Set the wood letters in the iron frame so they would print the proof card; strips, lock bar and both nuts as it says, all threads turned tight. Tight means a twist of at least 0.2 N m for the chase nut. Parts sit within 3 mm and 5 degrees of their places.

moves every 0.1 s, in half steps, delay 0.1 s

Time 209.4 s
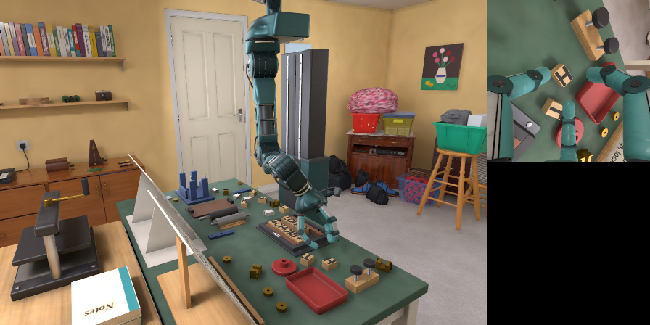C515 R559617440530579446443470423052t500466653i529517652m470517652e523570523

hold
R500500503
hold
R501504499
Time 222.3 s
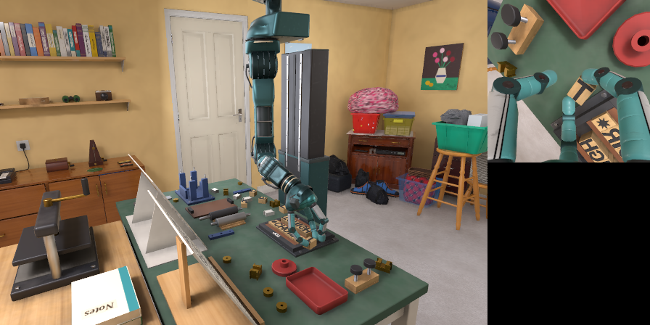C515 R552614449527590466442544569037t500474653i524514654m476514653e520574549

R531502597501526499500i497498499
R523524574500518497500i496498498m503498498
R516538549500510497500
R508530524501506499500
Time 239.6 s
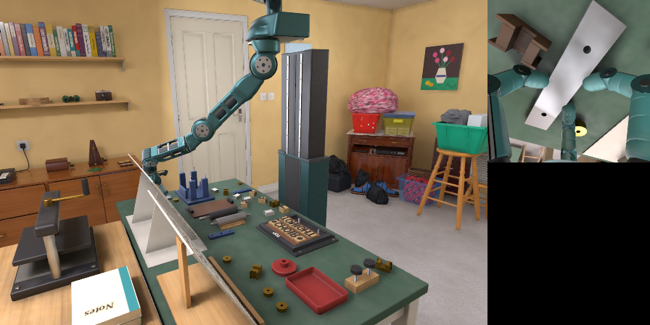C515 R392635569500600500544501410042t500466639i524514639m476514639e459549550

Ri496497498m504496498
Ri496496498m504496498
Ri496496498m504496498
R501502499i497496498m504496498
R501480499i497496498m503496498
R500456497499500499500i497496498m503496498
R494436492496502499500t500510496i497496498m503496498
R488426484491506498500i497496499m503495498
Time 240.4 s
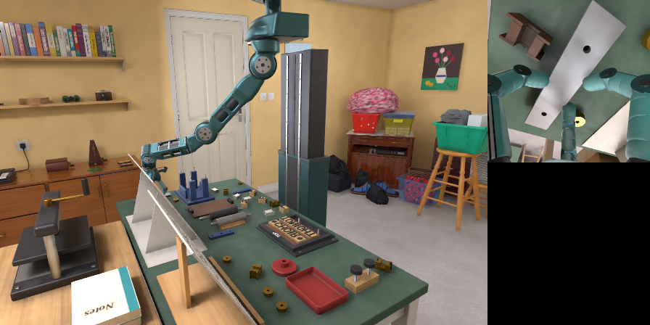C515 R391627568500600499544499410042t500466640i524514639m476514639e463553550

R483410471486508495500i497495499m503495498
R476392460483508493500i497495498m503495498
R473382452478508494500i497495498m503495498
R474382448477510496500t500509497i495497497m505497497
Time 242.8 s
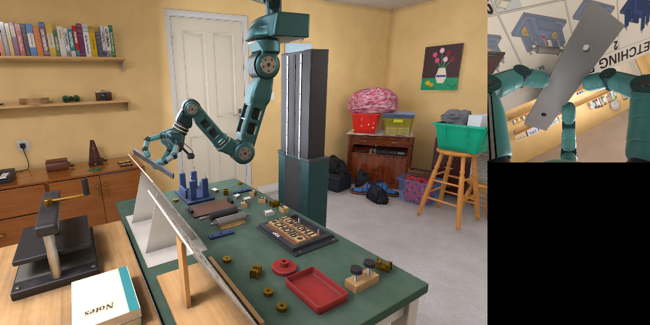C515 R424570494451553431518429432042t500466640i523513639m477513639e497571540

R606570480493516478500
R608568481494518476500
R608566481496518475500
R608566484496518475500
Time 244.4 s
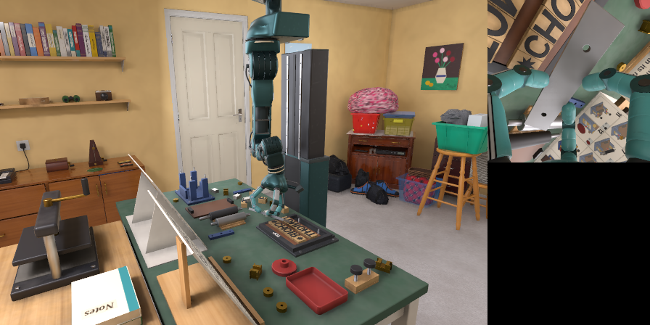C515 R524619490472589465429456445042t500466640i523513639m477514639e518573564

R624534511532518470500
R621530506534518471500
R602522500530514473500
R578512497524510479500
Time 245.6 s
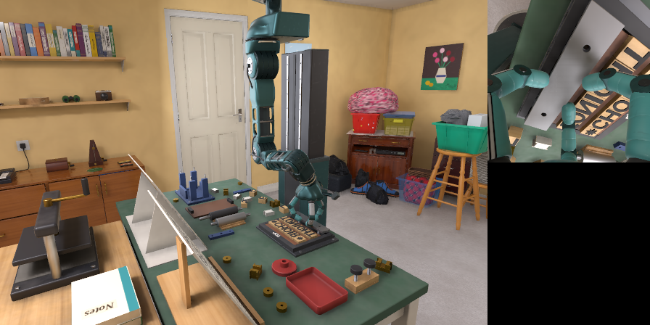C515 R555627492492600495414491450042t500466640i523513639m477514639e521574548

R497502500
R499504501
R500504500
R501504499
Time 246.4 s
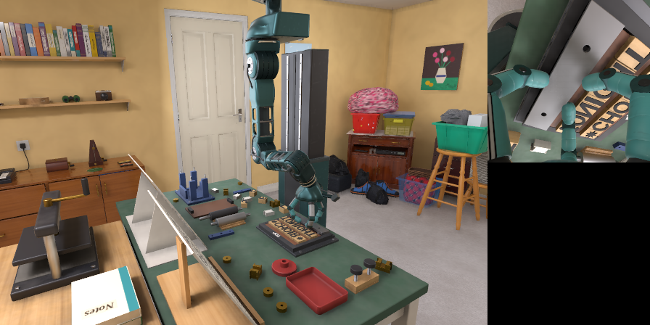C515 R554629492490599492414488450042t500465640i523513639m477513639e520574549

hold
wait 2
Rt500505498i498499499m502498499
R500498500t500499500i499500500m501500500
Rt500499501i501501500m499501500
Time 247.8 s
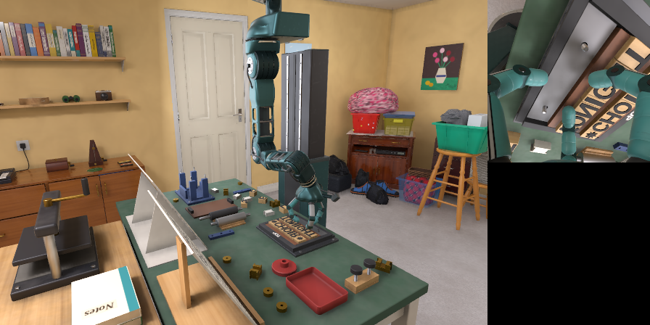C515 R554629492491599492414488450053t500463642i530517639m470517639e520574549

Rt500501499
Rt500502499
Rt500502499
R500500500t500500502i501501503m498501504
R501498501i501501502m497502504
R501496501t500498502i502501503m496502505
R501492501t500498503i502501503m495503506
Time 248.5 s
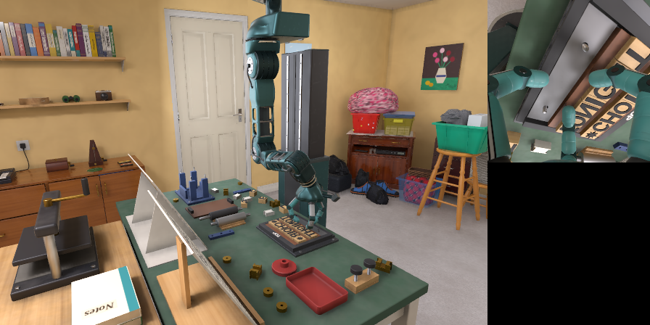C515 R555629492490599492414488450054t500464642i531518641m469518641e520574549

R501486501t500498502i502501503m495503505
R501478501m496502504
R500470500
R500460500
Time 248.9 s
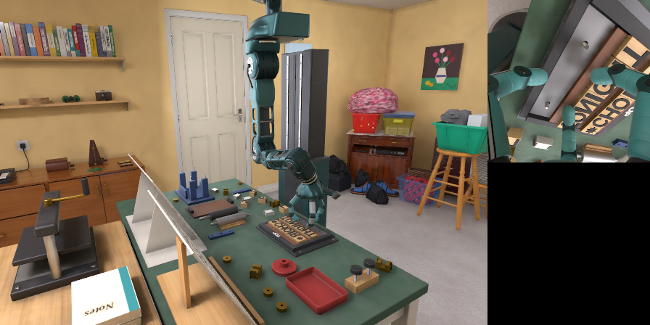C515 R555625493490599492414488450061t500462644i533519644m465520647e520574548

R500458500m502499498
R500472500
Rm502499497
hold
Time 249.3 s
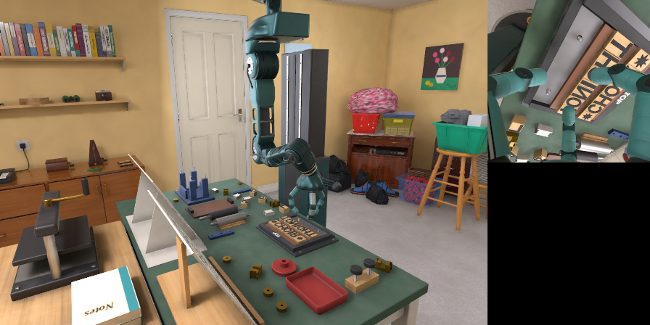C515 R555618493491599492414488450060t500462644i533519645m466520646e521574547

hold
Rt500497502i502501501m498501501
Rt500486507i511506506m489506506
Rt500470510i523513509m475514510
Rt500462507i532519507m466520507
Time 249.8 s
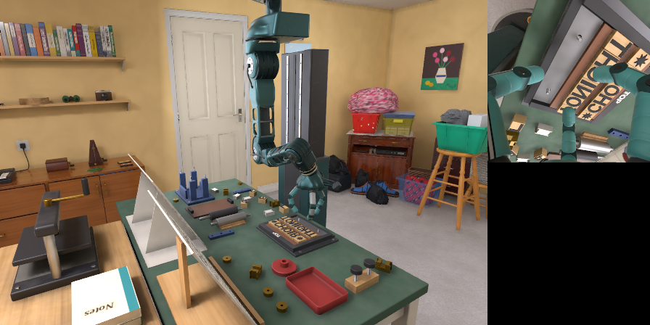C515 R555619493490599492414488450074t500454649i539523648m461523648e521574547

Rt500469502i529517502m475514503
Ri519511499m483510499
Rt500493499
Rt500497499
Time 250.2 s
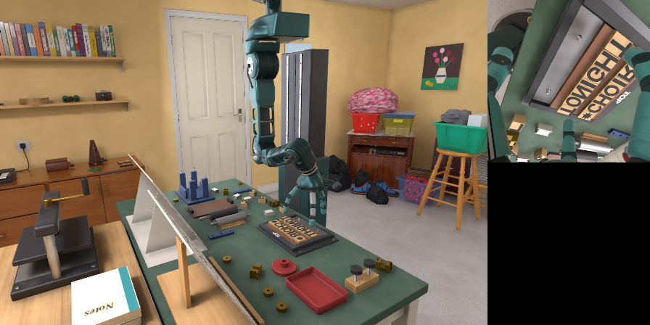C515 R555619493490599492414488450147t500417653i572542653m428541653e521574547

hold
hold
R490492475500512497500t500510500i495497500m505497500
R477484445500526494500t500513500i490494500m509495499
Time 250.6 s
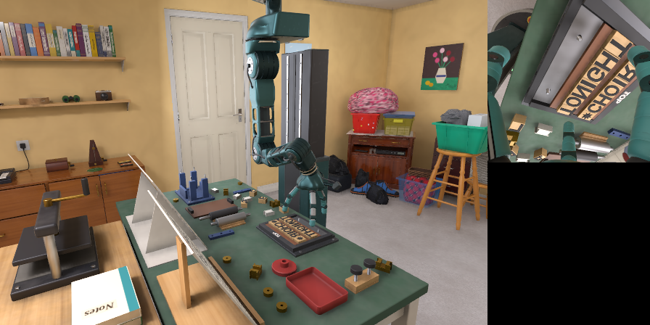C515 R555618492491599493414488451147t500416652i573542652m427542653e521574547

R464486414498540496500t500512500i490494500m509495499
R454494395496548499500t500508499i491495499m509495499
R451500387496552499500t500505500i490494500m510494500
R449500385496554499500t500504500i490494500m511494500
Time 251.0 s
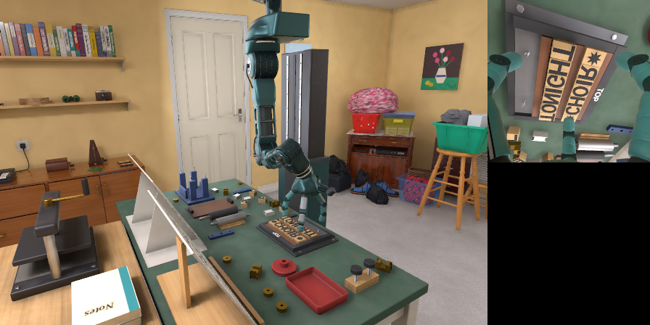C515 R547616473491599494403490479123t500431652i561535652m439535652e523574538

R446500386494554500500t500505500i489494500m511494500
R445500387494554500500t500506500i490494500m510494500
R445502387493552499500t500507500i490494500m511494500
R446502386493552499500t500508500i490494500m511494500
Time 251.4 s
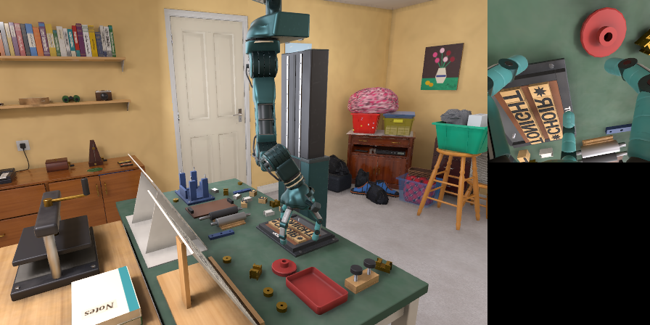C515 R534617447490599495403491523096t500438652i547527652m453527652e521569519

R446502386491554498500t500509500i490494500m510494500
R445502387491554495500t500509500i490494500m510494500
R444506389488554495500t500509500i490494500m510494500
R445512393486552498500t500510500i490494500m510494500
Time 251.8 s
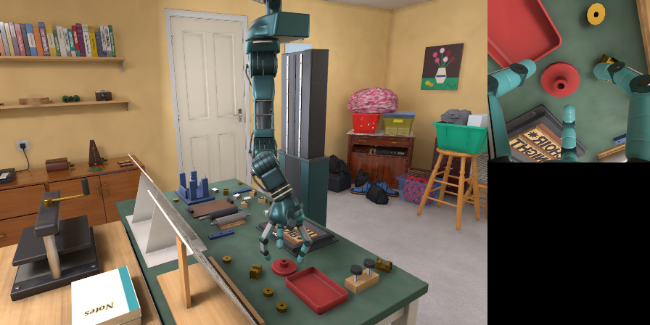C515 R522617423491599494419496559071t500449652i535520653m465520653e517561503

R457520413489544501500t500512500i489494500m510494500
R469522438490532502500t500512500i491495500m509495500
R485514468492516503500t500512500i495497500m504497500
R495504490t500512500i497498500m503498500
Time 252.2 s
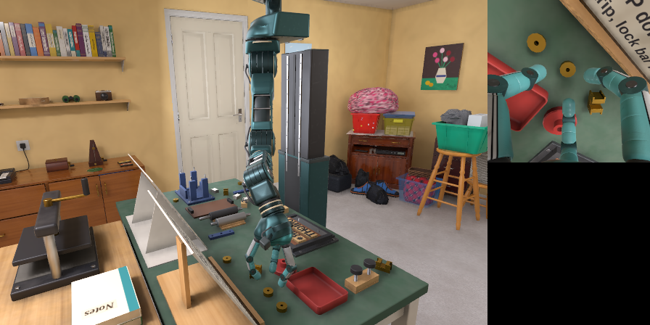C515 R514621409489599491436499577046t500463653i525514653m475514653e515554493

R501500501499500501500t500501499i497498499m503498499
R501500501t500504498i491495497m509495497
Rt500504500i499500500m501500500
Rt500505500i497498499m503498499
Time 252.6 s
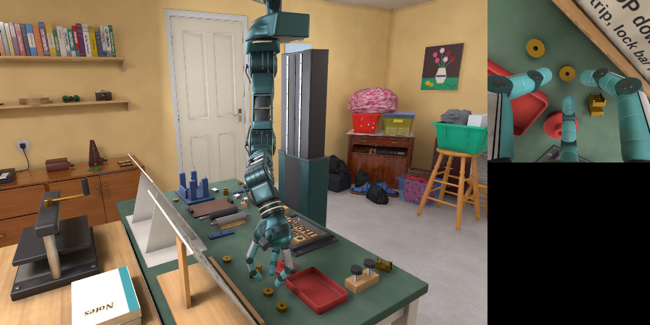C515 R515621409488599491436499577033t500470651i519511651m481511651e516554493

Rt500508498i493496497m507496497
R500508500t500501501i503502501m497502501
R500522500t500500501
R500534497
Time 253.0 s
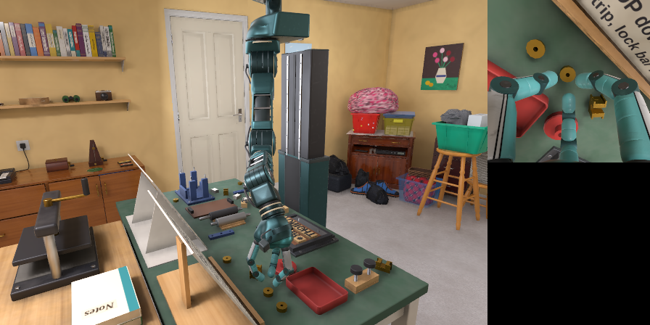C515 R515622409488599491436499577028t500474651i518510651m482511651e516554493

R498536496
R498530496
R497522497
R499514499
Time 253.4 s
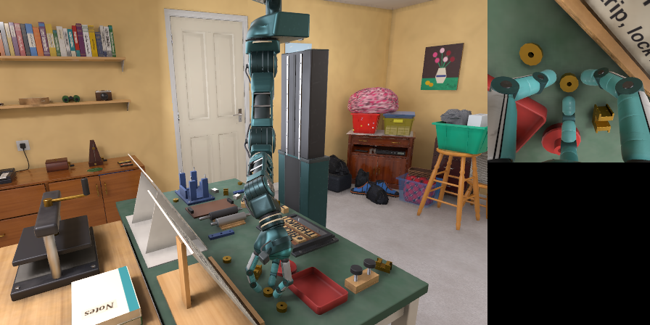C515 R514629408488599491436499577036t500473652i523513652m477513652e515551490

hold
hold
Rt500502500i498499500m501499500
Rt500505500i496498500m504498500
hold
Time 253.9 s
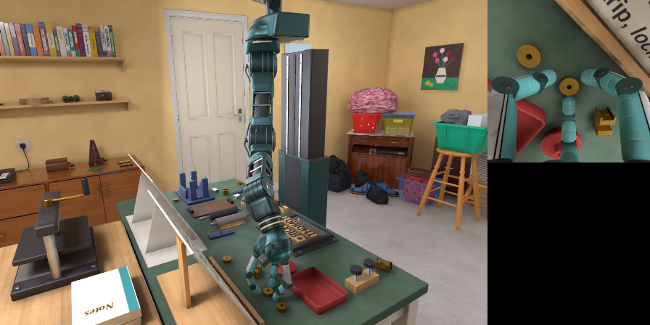C515 R514631408488599490436499577036t500473652i523513652m477513652e515550489

Rt500505500i496497500m504498500
Rt500505500i496497500m504498500
Rt500505500i496498500m504498500
Rt500505500i496497500m504498500
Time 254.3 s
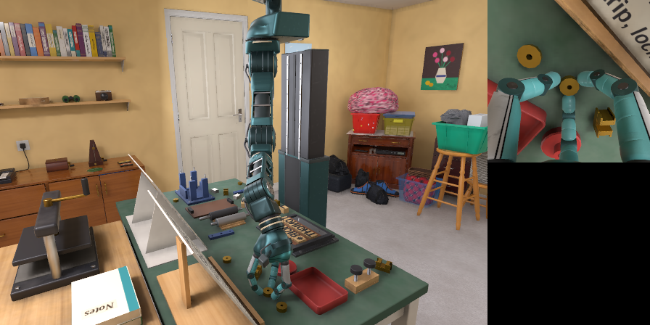C515 R514631408488599490436499577025t500480652i518511653m481511652e515550489

Rt500501500i499499500m501500500
Rt500503498i495497497m504497498
Rt500506497i491495495m509495496
Rt500509496i488493494m511493494
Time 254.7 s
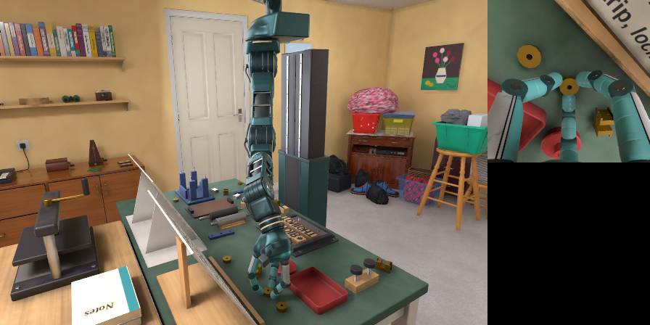C515 R514631408488599490436499577021t500482652i517510653m483510653e515550489

Ri490494495
hold
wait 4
R500498500
hold
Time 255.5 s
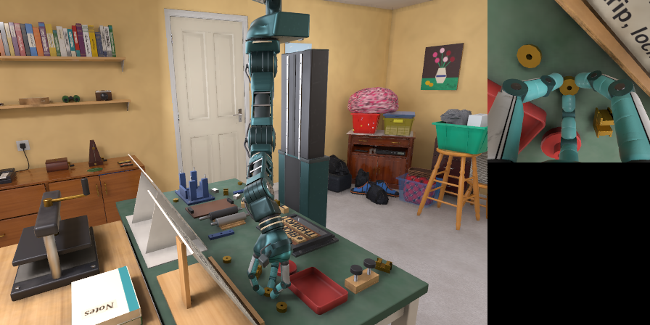C515 R514631408488599491436499577019t500483652i516509652m483510652e515550489

hold
hold
R500474500
R500452503
R507452517500490500500
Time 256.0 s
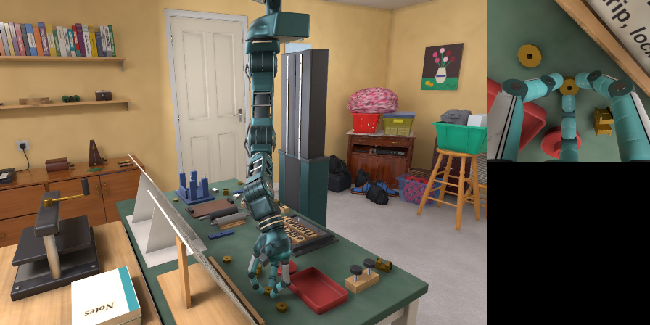C515 R514629408488599491436500577019t500483652i516509652m483510652e515551490

R515464537500478500500
R527466566503466500500
R535464590503458500500
R542472607503454500500
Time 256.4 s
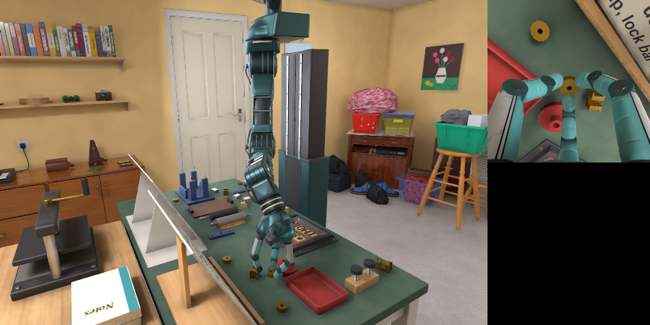C515 R517620416489599489426499567019t500483652i516509652m483510652e516559500

R545484615501452501500
R547494619501452501500
R547500619503452500500
R545502618503452500500
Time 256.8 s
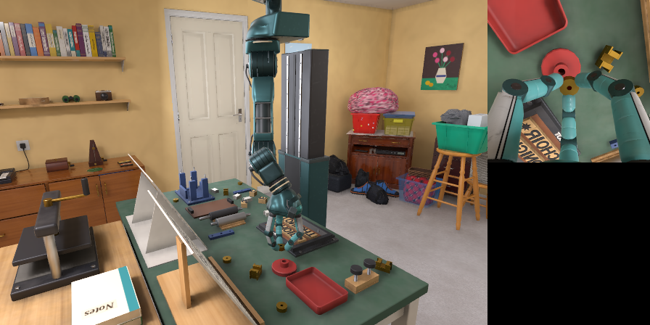C515 R528615442493599486406499534019t500483652i516509652m483510652e519571523

R545502618503452500500
R544502619501452499500
R544500619501452499500
R543504621501452499500
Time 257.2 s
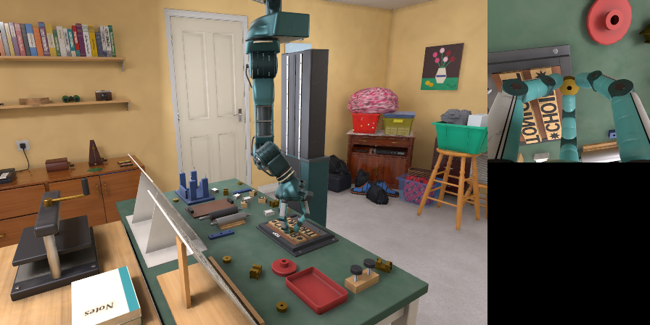C515 R536615464498599484400498504019t500483652i516509652m483510652e520574538

R541510619501452499500
R540520618501452499500
R538530614501454499500
R530532596503462497500
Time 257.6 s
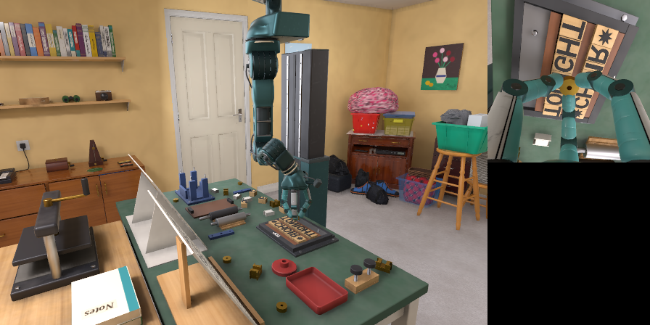C515 R546618492504599484406499466019t500483652i516509652m483510652e518573561

R523526571503472497500
R514514539501484499500
hold
R500500500
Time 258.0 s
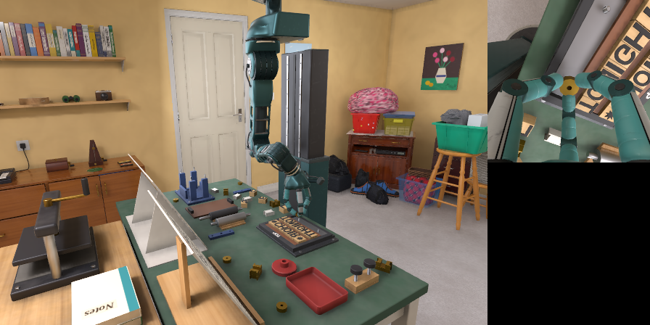C515 R550623505508599486413499450019t500483652i516509652m483510652e516572568

hold
hold
R500504500501500501500
R501508501
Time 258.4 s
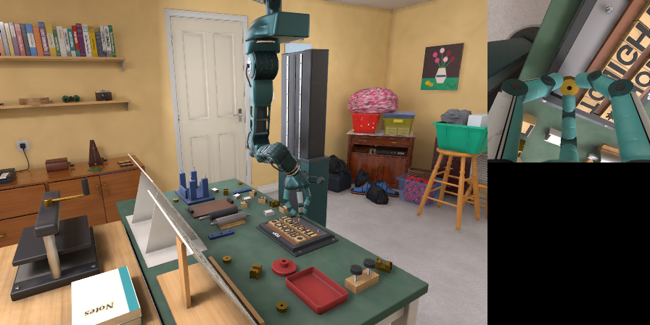C515 R550623505508599486413500450019t500483652i516509652m483510652e516572568

R503508500
R500506500i490496496m511493494
R500504500
R500504500
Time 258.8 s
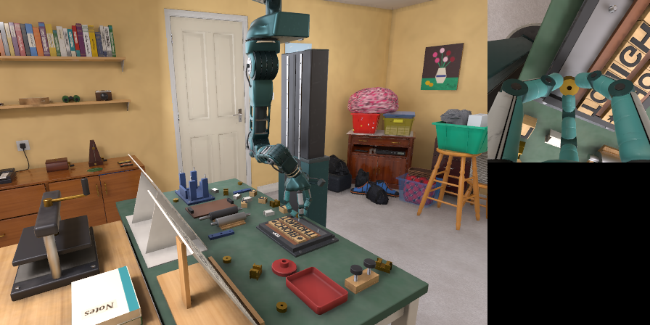C515 R551624505507599487413500450019t500483652i516509652m483510652e516572567

R500504500
hold
R500502500
hold
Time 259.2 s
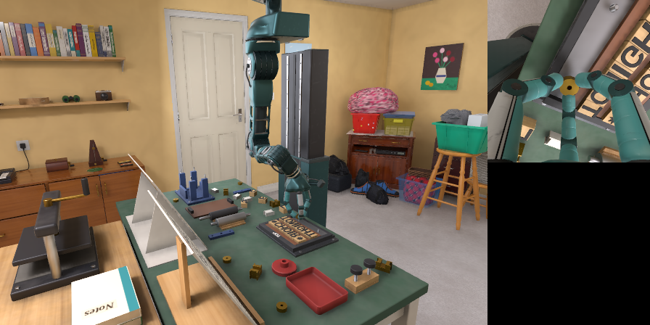C515 R551625505507599487413500450019t500483652i516509652m484509652e516572567

R500500500i490496495m511493494
Ri490496495m511493494
Ri490496495m511493494
R500502500i490496496m511493494
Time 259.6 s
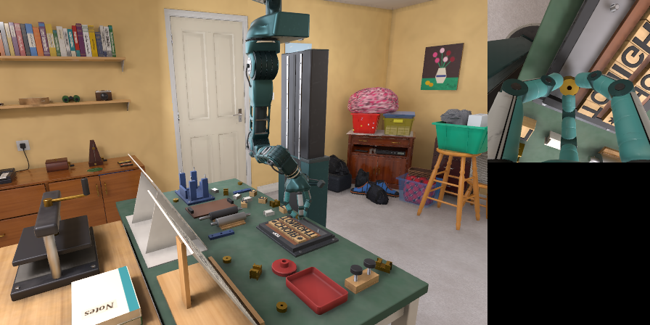C515 R551625505507599487413500450019t500483652i516509652m484510652e516572567

R500506500i490496496m511493494
R500510500i490496496m511493494
R500510500i490496495m511493494
Ri490496495m511493494
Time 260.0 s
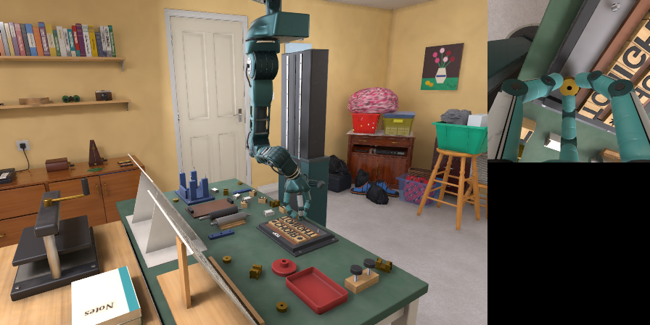C515 R551626505507599487413500450019t500483652i516509652m484509652e516572568

Ri490496496m510493495
Ri490496496m510493495
Ri490496496m510493495
Ri490496496m510493495
Ri490496496m510493495
R500502500i490496496m510493495
Ri490496496m510493495
Ri490496496m510493495
Ri490496496m510493495
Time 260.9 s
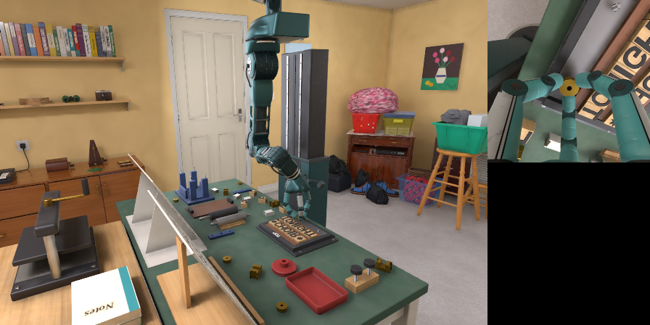C515 R551626505507599487413500450020t500482652i516509652m483510652e516572568

Ri490496496m510493495
Rt500506497i492497496m508495496
Rt500502499i497499499m503498499
Rt500499500i501500500m499500500
Rt500499500
Rt500498500i502501500m499501500
Rt500498500i502501500m498501500
Rt500496500i504502500m497502500
hold
Rt500497500
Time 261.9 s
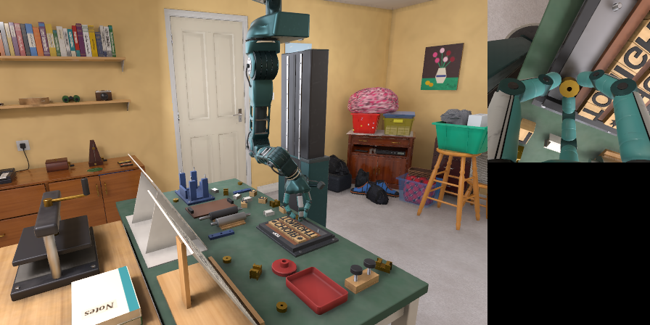C515 R551627505507599487413500450026t500479652i519511652m481511652e516572568

Rt500498500
hold
hold
R500476500
R497456500501502499500t500497500i502501500m498501500
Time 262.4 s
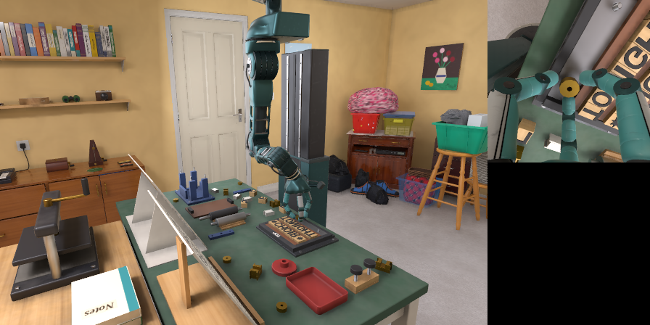C515 R551626505507599487413500450032t500476652i521512652m479512652e516572568

R487462499506514500500
R475480502510530501500
R457488500514546502500
R443490498517556502500
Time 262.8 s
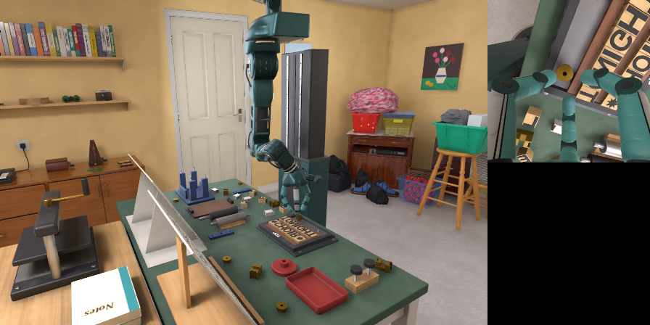C515 R547619505506599491407502463036t500473652i523513652m477513652e517572568

R433492500519562503500
R428494503520562504500
R425496506523562507500
R425498506523562507500
